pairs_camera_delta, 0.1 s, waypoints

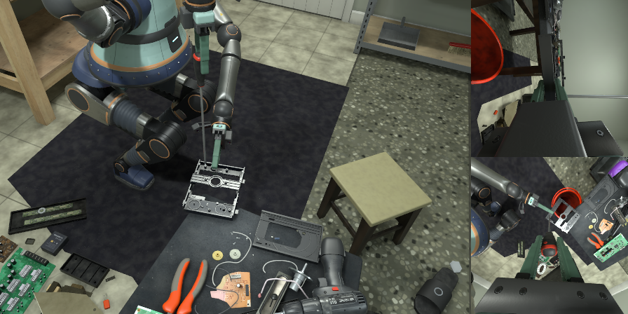R -77 -216 878, -3 69 73, 32 69 -64, 30. L -62 32 1141, -9 82 -57, 1 -57 -82, 20. Camera 865, 4 -69 -73

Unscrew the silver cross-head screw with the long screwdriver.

R: position x=+0 y=+0 z=+0 rotation rx=-0.1 ry=+3.4 rz=+3.6 grip=-9 | L: position x=+0 y=+0 z=+0 rotation rx=-0.2 ry=+0.1 rz=+0.5 grip=-20
